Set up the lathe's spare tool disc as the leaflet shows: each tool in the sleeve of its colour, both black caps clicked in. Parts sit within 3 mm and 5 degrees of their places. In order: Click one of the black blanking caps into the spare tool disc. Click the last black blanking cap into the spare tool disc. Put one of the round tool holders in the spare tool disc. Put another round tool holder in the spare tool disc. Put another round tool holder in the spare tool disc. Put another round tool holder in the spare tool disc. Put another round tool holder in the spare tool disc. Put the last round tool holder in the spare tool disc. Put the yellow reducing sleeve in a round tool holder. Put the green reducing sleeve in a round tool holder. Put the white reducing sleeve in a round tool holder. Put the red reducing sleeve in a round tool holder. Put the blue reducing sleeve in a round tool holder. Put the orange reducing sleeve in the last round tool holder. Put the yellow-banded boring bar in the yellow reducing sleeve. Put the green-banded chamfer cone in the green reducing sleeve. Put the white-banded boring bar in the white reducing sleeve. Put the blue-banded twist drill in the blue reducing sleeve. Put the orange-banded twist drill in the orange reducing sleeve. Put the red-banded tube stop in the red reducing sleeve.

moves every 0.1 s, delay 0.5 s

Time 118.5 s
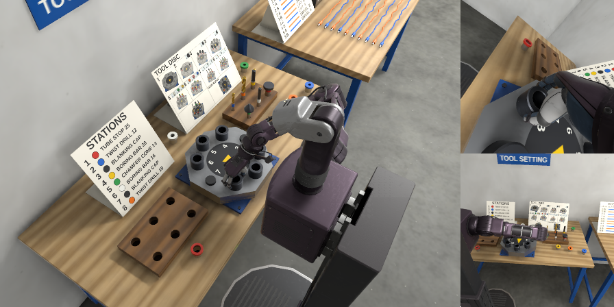C553 R506784436499600500419500441045t513511605i520569605m505568605r491535547l482535543e582714468

hold
R500497499500500499500t502530493i498483497m500486496r500501500
Rt501513499i499493500m500494499
R500493499t500499500i500501500m500501500r500499500
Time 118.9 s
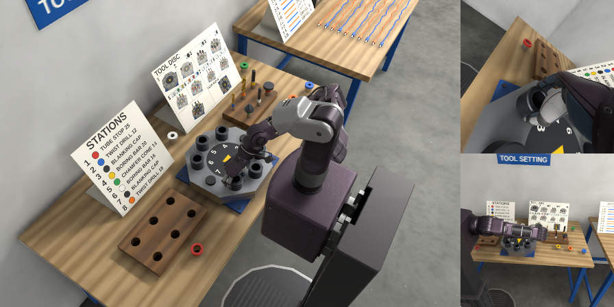C553 R506784436499600500419500441045t513511605i520569605m505568605r491535547l482535543e582714468

R501486499t500497500i500503500m500503500r500499500
R501474499500501500500t500496500i500504500m500504500
R502468502500503500500t500486499i500511500m500513500r500500502l500500502
R506471511500507500500t500489500i500511500r500499503l500499502
R510479521500511500500t500494499i500505499m501505499r500499506l500499505
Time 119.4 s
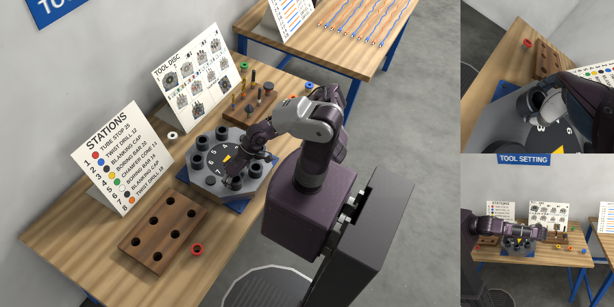C553 R506784436500600500419500441047t513510605i520569606m505569606r491536547l482535543e582714468

R517488534500515500500l500500503
R521494543500517500500t500502500i500498500l500500502
R523498548500519500500m500499500r500500502l500500501
R524499549500520500500r500500502l500500501
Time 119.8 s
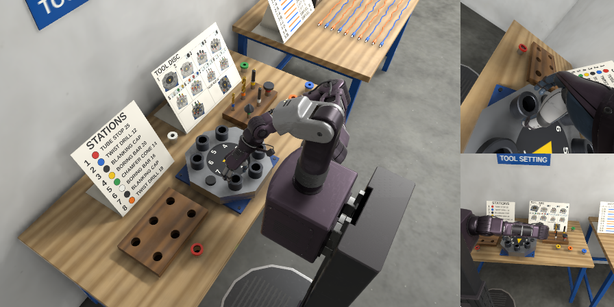C553 R507773437500600500417500444065t512501605i520578606m505578606r492535548l482534544e584709469

R524500549500519500500
R524500549500519500500l501500501
R524500549500519500500l501499502
R523499549501520499500
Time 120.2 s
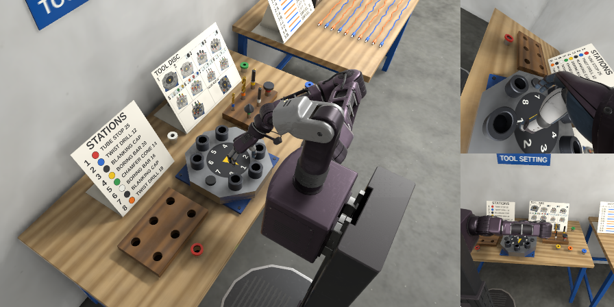C553 R514769452500600500407500463069t512498604i520580605m506580605r492534553l481534547e593698467

R523499549501520499500
R523500548501519500500
R523500548501519500500
R523500549500519500500
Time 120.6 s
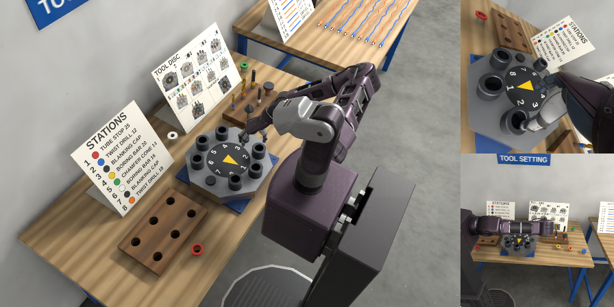C553 R524769472499600499401499490068t512499604i520580605m505580605r492534555l482534549e600689464

R524500549500519500500
R523501548501519500500
R523504548501519499500
R522508547500519499500
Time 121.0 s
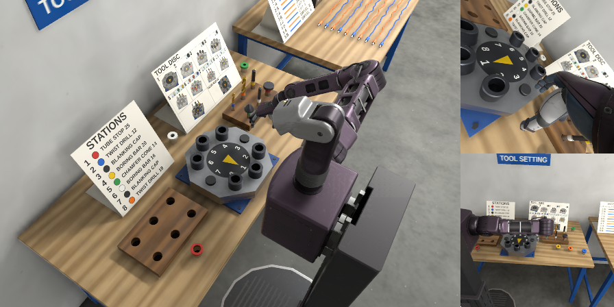C553 R534769493500600500402500517068t512499604i520580605m505580605r492534555l482533550e602686462

R521515545501519499500
R520523541501519499500
R515531531501518500500
R510536521501516500500
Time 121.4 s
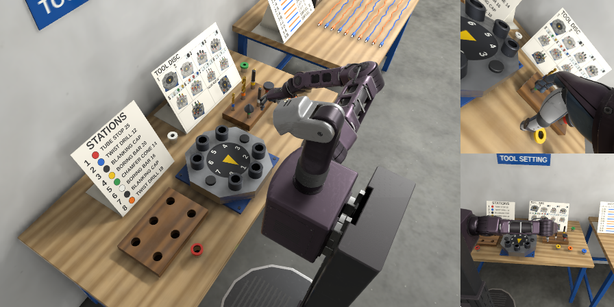C553 R544769513499600500410500544068t512499604i520580605m505580605r492534555l482533550e602688463

R505533511501512499500
R501526503501507499500
R499515499500503499500
R499507498
